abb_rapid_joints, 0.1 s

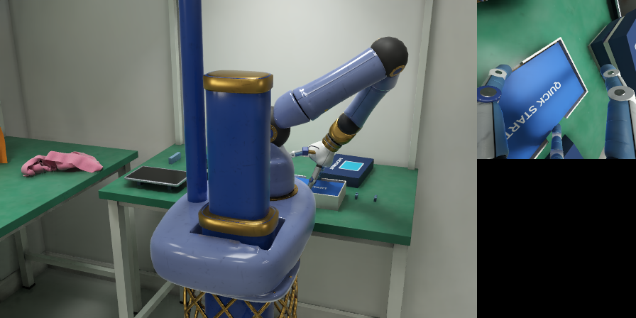R joints 76 55 56 128 -17 34 -40, 373 -13 865, 2 60 -80, 88 37 30, 142, tips 0 -83 145, 71 41 147, -70 41 147. Torso joints 554. Base. Camera -1147 -365 1463, 89 33 -32, 34 -94 -1
MoveAbsJ [75.8,54.9,55.8,128.3,-17.4,34.3,-40.1], vmax, fine, tool0;
g_MoveTo 142.1;
Set_thumb [0.0,-83.1,145.4];
Set_index [71.4,41.1,147.0];
Set_middle [-70.3,41.2,146.5];
Set_torso [554.5];
Set_base [0.0,0.0,0.0];

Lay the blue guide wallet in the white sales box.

Set_thumb [0.0,-87.9,142.3];
Set_index [71.4,41.0,147.0];
Set_middle [-73.7,41.0,144.4];
Set_base [0.1,-0.2,0.0];
